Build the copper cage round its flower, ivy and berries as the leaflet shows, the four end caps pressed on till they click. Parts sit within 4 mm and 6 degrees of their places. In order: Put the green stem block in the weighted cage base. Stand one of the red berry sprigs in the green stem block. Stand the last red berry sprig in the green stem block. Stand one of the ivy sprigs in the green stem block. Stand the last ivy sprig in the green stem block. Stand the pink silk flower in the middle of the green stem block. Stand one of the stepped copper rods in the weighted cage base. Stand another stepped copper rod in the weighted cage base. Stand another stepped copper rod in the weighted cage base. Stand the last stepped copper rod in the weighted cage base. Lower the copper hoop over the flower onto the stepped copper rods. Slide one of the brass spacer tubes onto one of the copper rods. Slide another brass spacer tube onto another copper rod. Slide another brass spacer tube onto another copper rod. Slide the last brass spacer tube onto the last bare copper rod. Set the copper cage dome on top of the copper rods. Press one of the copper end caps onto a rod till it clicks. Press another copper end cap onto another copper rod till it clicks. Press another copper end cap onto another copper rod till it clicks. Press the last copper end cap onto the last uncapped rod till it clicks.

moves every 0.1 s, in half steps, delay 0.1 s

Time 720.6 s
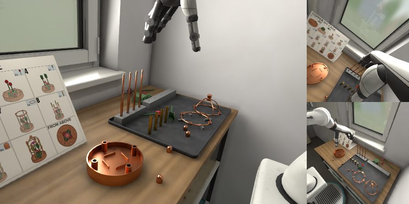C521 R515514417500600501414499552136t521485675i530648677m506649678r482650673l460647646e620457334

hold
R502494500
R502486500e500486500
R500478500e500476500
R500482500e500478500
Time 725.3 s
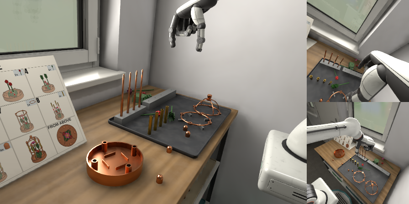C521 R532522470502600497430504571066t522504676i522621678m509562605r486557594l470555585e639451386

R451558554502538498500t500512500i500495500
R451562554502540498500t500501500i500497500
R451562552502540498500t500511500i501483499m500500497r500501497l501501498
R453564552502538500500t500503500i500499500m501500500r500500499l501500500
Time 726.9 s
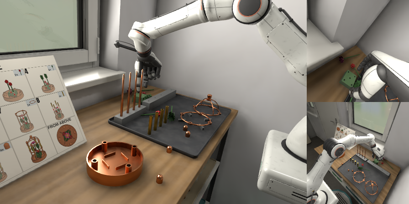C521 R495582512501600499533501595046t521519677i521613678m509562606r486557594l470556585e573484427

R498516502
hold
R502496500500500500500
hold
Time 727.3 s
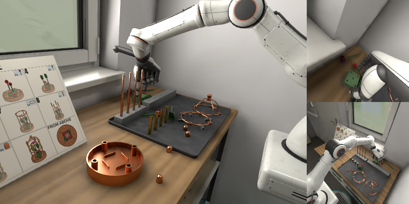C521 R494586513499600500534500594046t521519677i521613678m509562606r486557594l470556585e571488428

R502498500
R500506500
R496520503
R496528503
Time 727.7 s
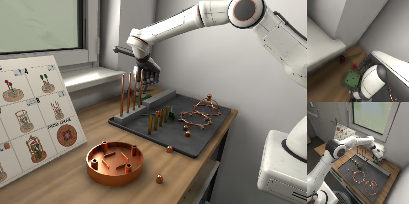C521 R494587513500600500534500594046t521519677i521613678m509562606r486557594l470556585e571488429

R498526502
R502520500
hold
hold
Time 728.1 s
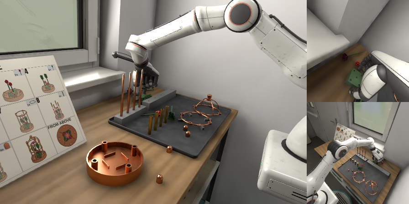C521 R494592513500600500534500594046t521519677i521613678m509562606r486557594l470556585e569491430

hold
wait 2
R502496500
hold
hold
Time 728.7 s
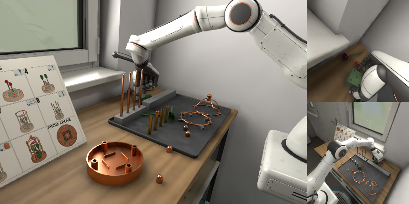C521 R494592513500600500534500594046t521519677i521613678m509562606r486557594l470556585e569491430

hold
R502500500502502500500t500507500i500495500
R502502500
Rt500507500i500495500
Rt501505500i500495500
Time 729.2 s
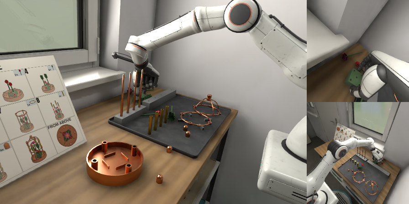C521 R494593514500600501535499594039t521525677i521609678m509562606r486557594l470556585e569491429

Rt501504500
Rt500504500i500496500
Rt500501500i500499500
Rt501506499i501494499m500500498r500500499l500500499
Rt501513498i501487498m500499495r500500496l501500496
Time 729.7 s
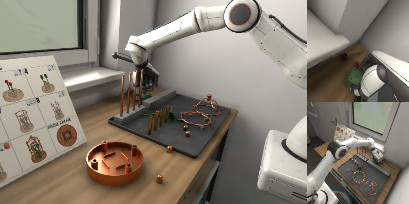C521 R494592514500600501535499594034t521529677i521606678m509562605r486557594l470556585e569491430

Rt501517496i502483497
R500488500m500500495r500500496l501501496
R500478500t501518497i502483497m500500495r500500496l501501496
R502470500t501517497r500500496
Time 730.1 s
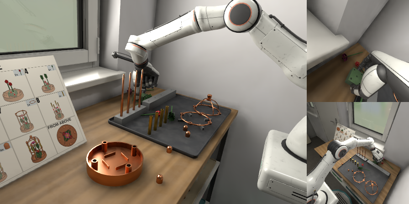C521 R493591514500600501535499594031t522531676i522604678m509561599r486557589l470556580e569491429

R504474499m501500496r499501496l500501497
R502484500m501500496r499501496l500501497
hold
Rm500501496r500501496l500501497
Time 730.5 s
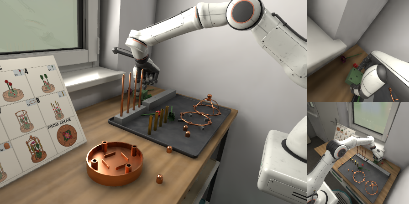C521 R493587514500600501535499594030t522531676i522604678m510561594r486558584l470558576e570489429

hold
R499496496
R491486483m500502498r500502498l500501499
R479472465500502500500
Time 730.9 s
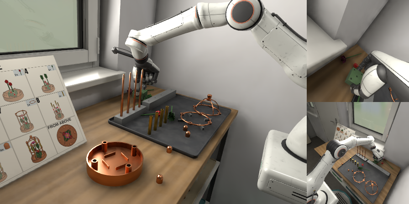C521 R493587513500600501535499594031t522531676i522604678m509562590r486558581l469559573e570489429

R463456445500504500500
R455448430500504498500r499502499
R452444422500504498500
R454444420500506500500
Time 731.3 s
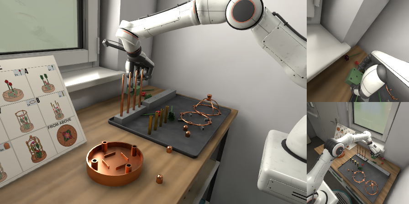C521 R484578501500600501537499593032t522531676i522604678m509564589r486561579l469560573e567489424

R453444416498506500500
R457446415498504498500
R461450413500504500500
R464452408500506500500
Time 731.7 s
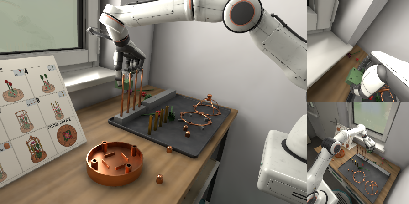C521 R474566483500600501541499591032t522531676i522604678m509564589r486561579l469560573e562491416

R469456404500506500500
R475464403498506500500
R483470397498508502500
R488474395500510502500
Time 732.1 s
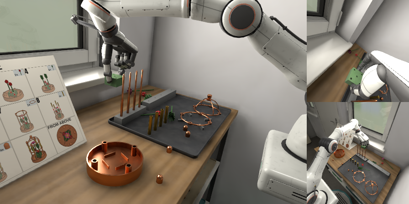C521 R467557463499600502546499589032t522531676i522604678m509564589r486561579l469560573e558494408

R494484394500510500500
R500492391498510500500
R506504394498510500500
R514510395498512500500
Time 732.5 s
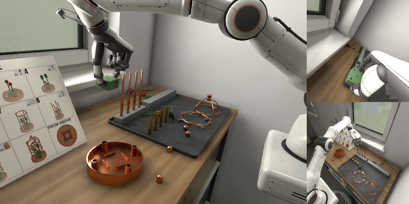C521 R464554439497600503553499585032t522531676i522604678m509564589r486561579l469560573e556495398

R523518395498514498500
R527522397498516498500
R532528402498516498500
R538532401498516498500
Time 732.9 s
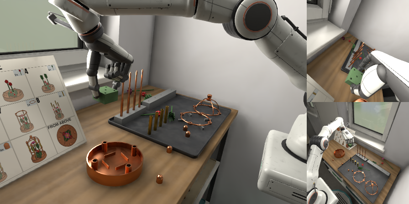C521 R468559416497600503562500579032t522531676i522604678m509564589r486561579l469560573e556494389

R538534405498516498500
R540540405498516498500
R541546411497516496500
R540548415497514496500
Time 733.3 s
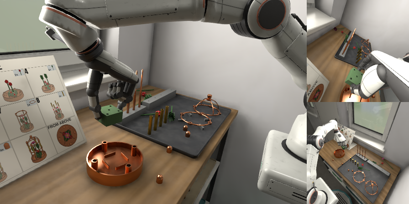C521 R475567395497600503570500571032t522531676i522604678m509564589r486561579l469560573e558492381

R536550428497512496500
R530552441498512498500
R521550463
R511540482
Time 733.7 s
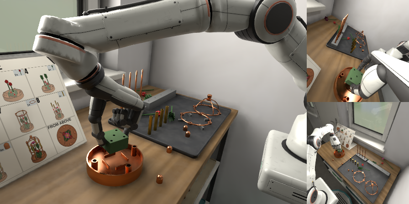C521 R481579380499600503577499564032t522531676i522604678m509564589r486561579l469560573e558494375

R505522495496502499500
hold
R503498504498500500500
hold
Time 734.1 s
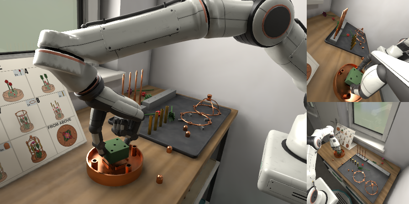C521 R481583379500600501578499563032t522531676i522604678m509564589r486561579l469560573e557495374

hold
R506500499501500504500
R508502499501500508500
R508502501500498510500
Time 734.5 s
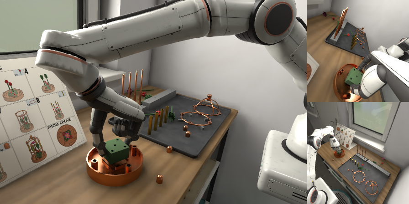C521 R482584379498600502577501563032t522531676i522604678m509564589r486561579l469560573e558494374

R508500501499498508500
R508500501499500508500
R508502499501502508500
R506504499
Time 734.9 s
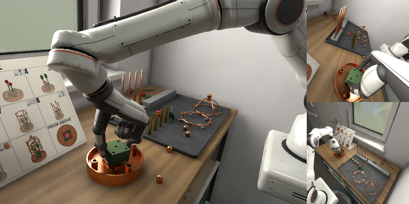C521 R482584378491600502577506564032t522531676i522604678m509564589r486561579l469560573e561489374

R504506499500500502500
R502504502
R506502501
R508500501
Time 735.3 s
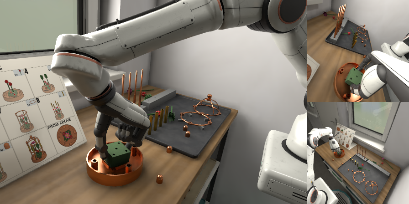C521 R483586378490599502577506564032t522531676i522604678m509564589r486561579l469560573e562488374

R508500501
R504500501499500496500
R502502500499500494500
R498504502499500490500
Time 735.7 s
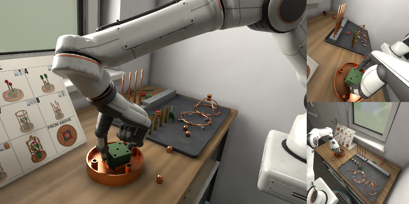C521 R483586378491600502577505564032t522531676i522604678m509564589r486561579l469560573e562488374

R496506503498500488500
R496510501500500490500
R498508500501500494500
R498504500
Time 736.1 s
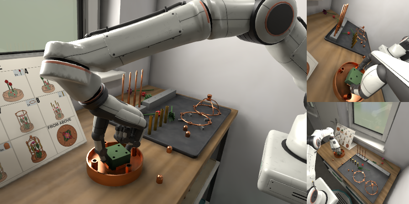C521 R483588378499600502577500564032t522531676i522604678m509564589r486561579l469560573e558494374

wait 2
Rt502513498i501487498
Rt500504499i500496499
Rt500499500i500501500
Rt500499500i500501500
Rt500498500i500501500
Rt500498500i500502500
Rt500494500i500504500m500499503r500499502l500499502
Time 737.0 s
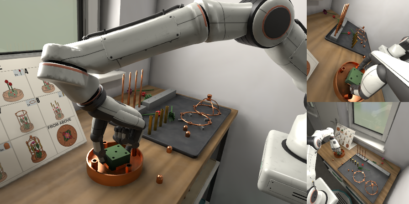C521 R482589378500600502577499564035t521528676i521607678m509564589r486561579l469560573e557496374

Ri500504500m500499508l500500504
Ri500502500m500497510r500497508l500498505
Rt500496500m499499510r500498505l502497508
R502494500t500495500m499500508r501496506
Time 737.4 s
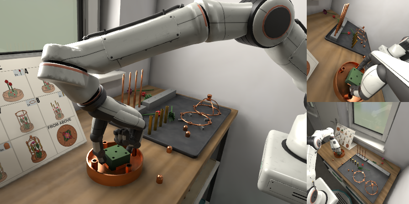C521 R482589378499600502577499564038t521526676i521610678m509561598r486559585l468558577e557496374

R502480500r500497505l501498504
R502466500t500494501m500500503r500498504l500500503
R502460502r500500503l500500502
R502466502t500500501r500501502
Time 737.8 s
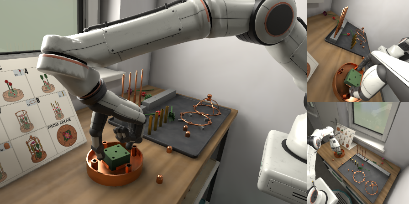C521 R482584378499600501577500564044t521521677i521610678m509562605r486555591l469556583e558494374

R502478502t500502500r500501502l501500501
hold
Rt500502499r500501502
hold
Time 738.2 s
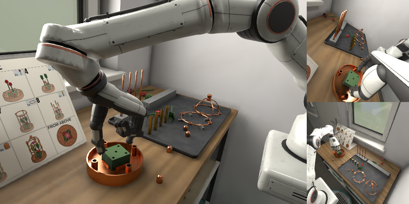C521 R482581378499600501577500564042t521522677i521610678m509562605r486556593l470556585e558493374

hold
hold
R493488521500494500500t500505500i500495500
R485476545500490498500i500490500
R474462569500486498500i500495500
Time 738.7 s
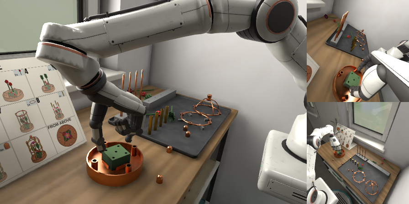C521 R481579381500600502575499566038t521525676i521608678m509562605r486557594l470556585e558493374

R466458582500482498500t500504500i500496500
R463454592500480498500t500504500i500497500
R464454596502478498500t500504500
R466452594502478498500i500497500r500500499
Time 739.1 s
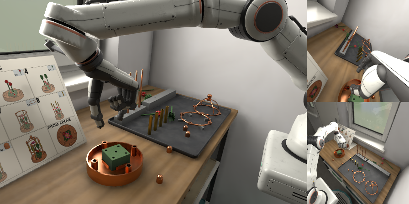C521 R474570400502600501566498575030t521531676i522602678m509562605r486557594l470556585e557494381

R468454594502480500500t501513498i501487498m500500497r500501497l500500497
R470456598502480500500t501500500i500499500m500500501r499500500l500499500
R474460599502480498500t501509499i501491499m500500498r500500498l500500498
R481464602501480496500t500494501i499506501m500501502r500500502l500500502
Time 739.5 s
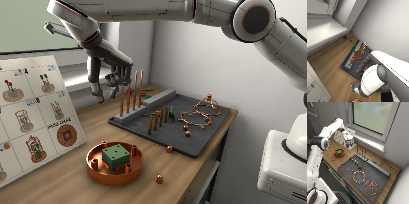C521 R468560421504600501553497585020t522537676i522596677m509561604r486557593l470555584e555495389

R488468605501482496500
R498478607501484496500t499494501
R506488608501486496500m500500501
R513498611499486496500l501500500
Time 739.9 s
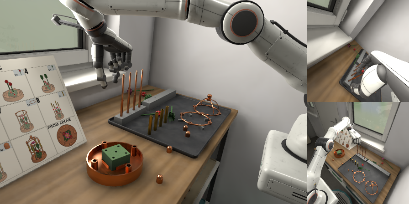C521 R467555443509600502541495591026t521533676i522599678m509562605r486557594l469555585e554497398

R519508610499488494500
R524516608499490494500
R528520605499490494500
R530522603499490494500
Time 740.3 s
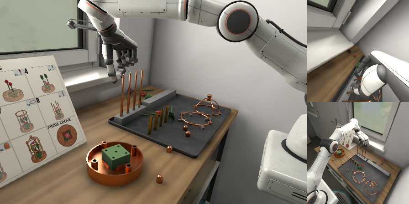C521 R472557467514599501533495594027t521532677i522600678m509562606r486557594l470555585e556497408

R532526604497490494500
R534530604497490496500
R535530600499490496500
R535530598499490496500
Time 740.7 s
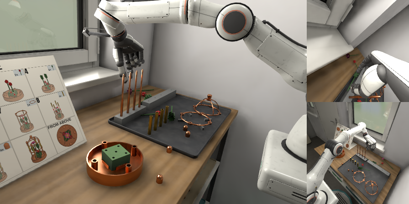C521 R479563489520598499525496597027t521532677i522600678m509562606r486557594l470555585e559497418

R535534600499490496500
R537538600499490496500
R539538597499490496500
R539544595499490496500
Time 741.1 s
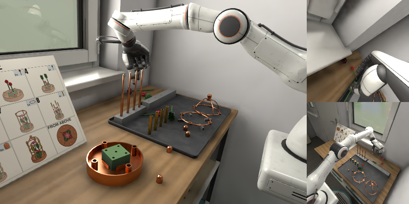C521 R487570510525597499517496598027t521532677i522600678m509562606r486557594l470555585e561500427

R536546592500490498500
R532552578500490500500
R528552565502492500500
R516548542502496500500
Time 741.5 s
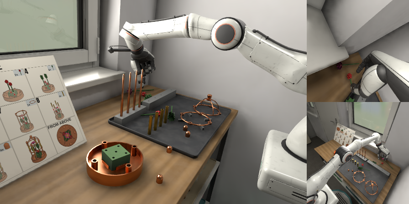C521 R496581529528596499510498599027t521533677i522600678m509562606r486557594l470555585e564506436

R507540521
R503524506502498502500
hold
hold
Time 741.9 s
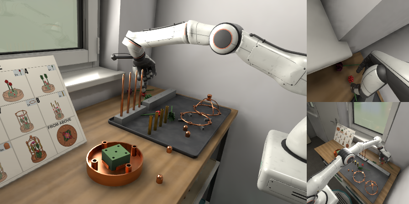C521 R497588533528596500508497600027t521533677i522600678m509562606r486557594l470555585e564510440

hold
hold
hold
R502500498
hold
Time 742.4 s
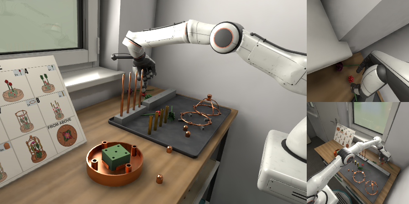C521 R497588533528596501508497600027t521533677i522600678m509562606r486557594l470555585e564509439

hold
hold
R502514500
R502528500
R502534500
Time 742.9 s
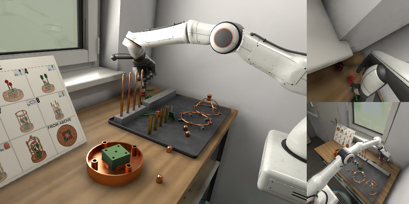C521 R497589533527596501508497600027t521533677i522600678m509562606r486557594l470555585e564510439

R502524500
R502512498
hold
hold
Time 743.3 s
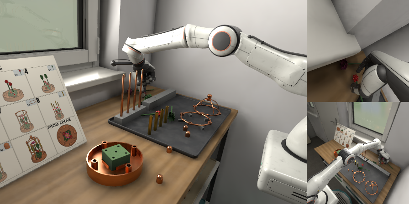C521 R497595533528596501508497600027t521533677i522600678m509562606r486557594l470555585e563512440

R502498500
Rt500503500i499498500
R502500500t500505500i499496500
R502502500500502500500t500505500i500495500
Rt500505500i500495500
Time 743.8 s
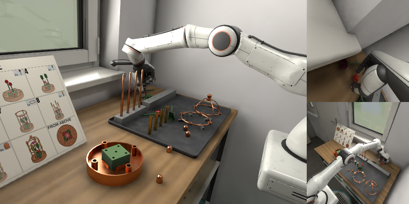C521 R497595533528596501508497600022t521536677i521598678m509562605r486557594l470555585e563512440

Rt500504500i500495500
Rt500504500i500495500
Rt500504500i500495500
Rt500505500i500495500
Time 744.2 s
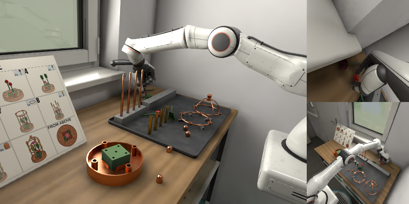C521 R497595533528596500509497600015t521540677i522592678m509562605r486557594l470555585e563513440

Rt500505500i500495500
Rt501501500i500498500
Rt501505498i501494498m500500499r500500499l500500499
Rt501509497i501490497m500499495r500500496l500500496
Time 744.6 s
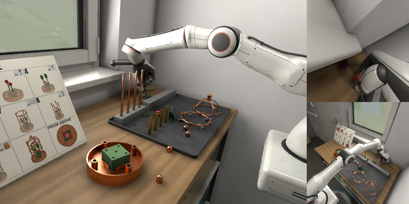C521 R497595533528596500509497600012t521542677i522589679m509562605r486557594l470555585e563513440

Rt502512497i502489497l501500496
R502488500m500500495r500500496l501501496
R502478500t502510498i501492498m500500495r500500496l501501496
R502472500t501506499i500495499r500500496
